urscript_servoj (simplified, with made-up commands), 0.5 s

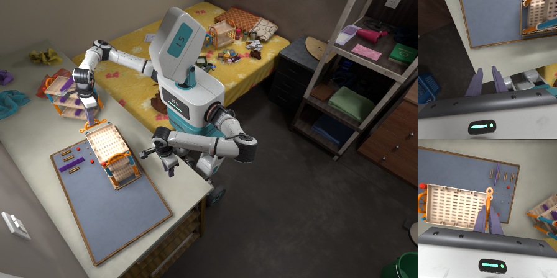R joints 122 48 -99 99 -77 95 59, 489 -245 306, 22 -3 -97, -14 -99 0, 9. L joints 137 49 -117 115 -60 88 49, 379 220 262, 0 0 -100, -15 -99 0, 27. Torso joints 348. Base. Camera 650 701 1218, -44 -41 -80, -70 71 3
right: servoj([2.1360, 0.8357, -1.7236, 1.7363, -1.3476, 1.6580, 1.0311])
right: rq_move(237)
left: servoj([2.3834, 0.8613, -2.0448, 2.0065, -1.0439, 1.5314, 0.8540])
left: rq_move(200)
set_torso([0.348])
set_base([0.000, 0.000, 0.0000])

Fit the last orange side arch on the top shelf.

right: servoj([2.1288, 0.8838, -1.7244, 1.8257, -1.3481, 1.6501, 1.0821])
right: rq_move(255)
left: servoj([2.3841, 0.8607, -2.0450, 2.0073, -1.0448, 1.5313, 0.8549])
set_base([0.000, 0.000, -0.0001])
